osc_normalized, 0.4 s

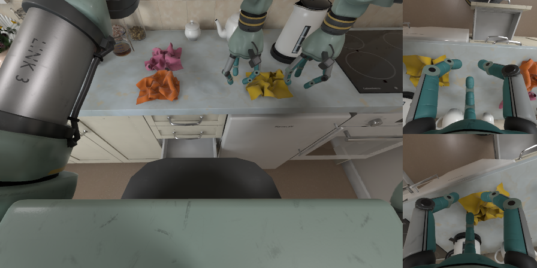R 495 -328 1046, -1 0 -100, 75 67 0, 48, tips 0 -32 146, 28 16 147, -28 16 147. L 499 -125 1052, -1 0 -100, -56 83 1, 36, tips 0 26 146, 23 -13 147, -22 -13 146. Base. Head 0 60. Camera 96 -7 1384, 50 0 -87, 0 -100 -1

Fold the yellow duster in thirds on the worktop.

[-0.009, 0.016, 0.010, -0.004, -0.003, 0.000, 0.33, 0.000, 0.000, 0.000, 0.000, 0.000, 0.000, 0.000, 0.000, 0.000, -0.007, 0.014, 0.009, -0.003, -0.002, 0.000, 0.49, 0.000, 0.000, 0.000, 0.000, 0.000, 0.000, 0.000, 0.000, 0.000, 0.197, -0.240, 0.014, 0.000, 0.000]
